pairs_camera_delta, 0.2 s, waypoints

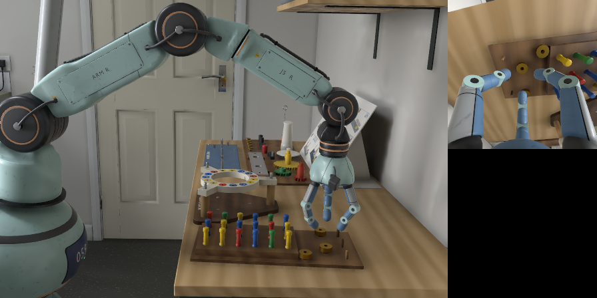R 226 156 1020, -2 97 25, -77 -17 62, 46, tips 0 -31 147, 27 16 147, -27 16 146. Base. Camera 485, 2 -97 -25

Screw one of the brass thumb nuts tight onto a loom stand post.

position x=+0 y=+18 z=+5 grip=-16 thumb thumb_x=+0 thumb_y=+9 thumb_z=-3 index index_x=-12 index_y=-7 index_z=-4 middle middle_x=+11 middle_y=-7 middle_z=-4 | base forward=-1 left=+0 turn_left=+0.0
